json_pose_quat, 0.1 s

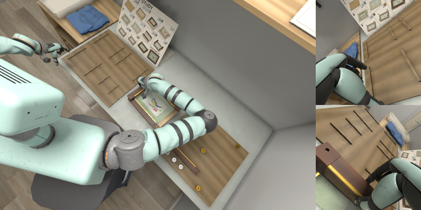R 437 -165 70, 1 -3 -100, 58 82 -2, 17, tips 13 18 104, 13 58 105, 6 38 53. L 449 288 160, 0 0 -100, -98 18 0, 60, tips 13 10 103, 13 -89 104, 5 -36 62. Base. Camera 43 -287 871, 36 1 -93, 24 -97 8
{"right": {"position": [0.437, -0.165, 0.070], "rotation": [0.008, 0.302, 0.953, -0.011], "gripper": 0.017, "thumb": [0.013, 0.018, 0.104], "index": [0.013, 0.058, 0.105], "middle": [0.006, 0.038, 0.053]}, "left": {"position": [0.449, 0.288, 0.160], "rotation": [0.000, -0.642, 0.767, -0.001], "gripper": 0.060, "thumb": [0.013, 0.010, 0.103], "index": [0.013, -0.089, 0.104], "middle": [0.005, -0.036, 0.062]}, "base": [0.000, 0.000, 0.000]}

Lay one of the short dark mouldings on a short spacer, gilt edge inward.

{"right": {"position": [0.437, -0.166, 0.067], "rotation": [0.011, 0.303, 0.953, -0.007], "gripper": 0.002, "thumb": [0.014, 0.030, 0.102], "index": [0.015, 0.046, 0.102]}, "left": {"rotation": [0.000, -0.642, 0.767, 0.000], "gripper": 0.061, "thumb": [0.014, 0.010, 0.104], "index": [0.013, -0.089, 0.103], "middle": [0.005, -0.036, 0.063]}}
